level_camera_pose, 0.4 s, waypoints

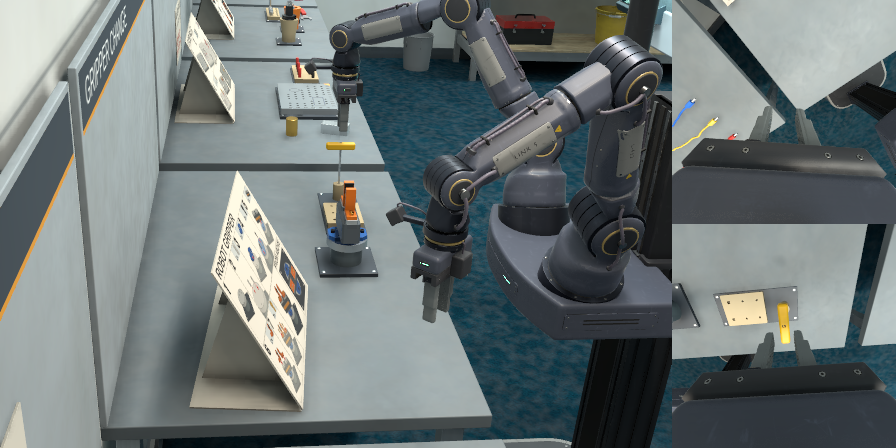R 50 708 2047, 0 100 0, -11 0 99, 28. L 197 716 1183, 0 100 1, 59 -1 81, 32. Base. Camera 921, 2 43 90, 100 -5 0
R513677762500600500489500599028 L549679546500600501559499581032 B500500500

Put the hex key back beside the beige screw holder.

done
